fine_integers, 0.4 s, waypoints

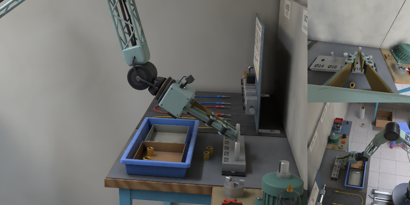R 1033 -93 105, 86 -9 -50, -9 -100 2, 11. Camera 974 -1686 609, -11 96 -25, 99 12 1
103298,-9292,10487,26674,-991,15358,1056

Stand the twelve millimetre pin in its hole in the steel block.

103377,-9307,9393,26638,-993,15344,0
